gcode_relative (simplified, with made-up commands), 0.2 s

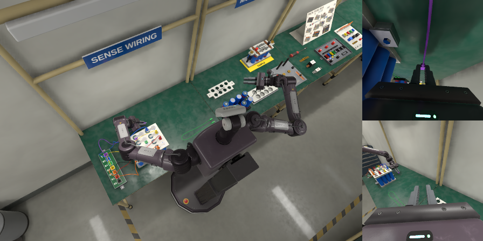R 348 -467 375, 66 67 -34, 71 -70 0, 18. L 548 234 55, 0 -69 -72, 100 -1 0, 11. Base. Camera -119 422 1560, 33 -27 -91, -52 -85 7

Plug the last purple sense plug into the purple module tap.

T1 G91 G1 X-0.4 Y0.1 Z0.1
T2 G91 G1 X-0.6 Y2.0 Z56.2 A0.2 B-0.4 C0.4 S0.0
